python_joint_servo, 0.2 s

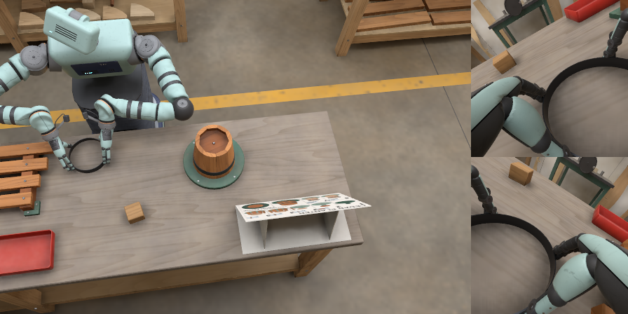R joints 85 76 -60 134 79 -78 112, 508 -127 840, -2 31 -95, 100 4 -1, 81, tips 10 -12 103, 16 90 104, 4 89 105. L joints 96 45 -66 127 85 -114 151, 497 -4 840, 4 -31 -95, -99 -15 1, 81, tips 9 13 102, 16 -91 103, 4 -89 105. Torso joints 101. Base. Camera 1346 341 2381, -44 11 -89, 15 99 4
right.servo_j([1.486, 1.332, -1.050, 2.344, 1.387, -1.370, 1.947])
right.gripper.move(0.081)
right.move_thumb(0.010, -0.012, 0.103)
right.move_index(0.016, 0.090, 0.104)
right.move_middle(0.004, 0.089, 0.105)
left.servo_j([1.669, 0.777, -1.151, 2.212, 1.476, -1.982, 2.638])
left.gripper.move(0.081)
left.move_thumb(0.009, 0.013, 0.102)
left.move_index(0.016, -0.091, 0.103)
left.move_middle(0.004, -0.089, 0.105)
torso.move(0.101)
base.move(0.000, 0.000, 0.000)

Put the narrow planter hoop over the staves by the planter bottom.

right.servo_j([1.563, 1.342, -1.026, 2.337, 1.496, -1.405, 1.947])
right.move_thumb(0.013, -0.011, 0.103)
right.move_index(0.018, 0.089, 0.105)
left.servo_j([1.734, 0.805, -1.112, 2.214, 1.572, -1.989, 2.633])
left.move_thumb(0.014, 0.010, 0.104)
left.move_index(0.018, -0.089, 0.105)
